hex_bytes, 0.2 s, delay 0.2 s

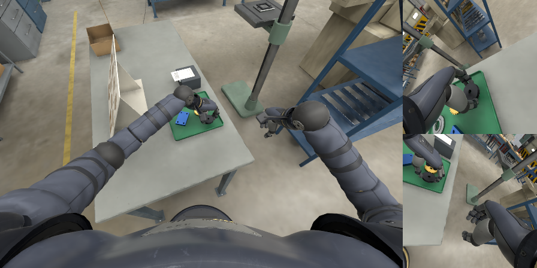R 241 496 320, 0 100 -7, 0 7 100, 30, tips 15 25 124, 21 69 125, 3 69 125, -12 70 122, -27 72 109. L 33 596 446, 0 100 0, -84 0 -54, 39, tips 16 -21 124, 24 -74 125, 7 -75 126, -10 -41 57, -22 -41 51. Base. Head 0 59. Camera 1440, 0 85 52, 100 0 0

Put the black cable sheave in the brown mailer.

800800800800800800B0480080080080080080080080080080080080080080080087B9EF7327D9811608C0A800800800800800800800800800800800800800800800800800800800800
